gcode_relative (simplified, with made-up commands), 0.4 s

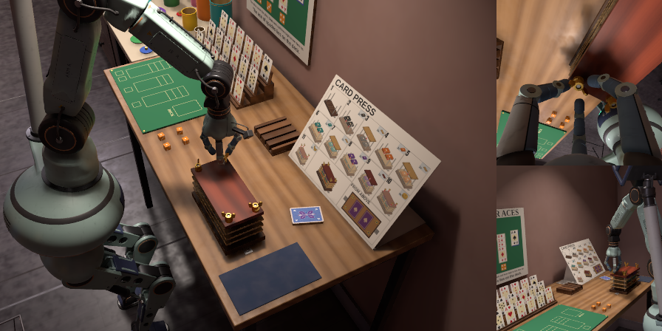R 323 -179 144, -1 1 -100, -100 -3 1, 34, tips 0 -23 145, 25 9 147, -22 13 146. Base. Camera -49 -1092 1079, 32 63 -71, 89 -45 0

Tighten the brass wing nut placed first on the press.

G91 G1 X-19.3 Y0.4 Z37.7 A0.0 B0.0 C0.0 S41.4
M100 (thumb) 0.0 1.9 -0.1
M100 (index) -2.7 3.1 -0.9
M100 (base) 0.4 -0.3 0.0
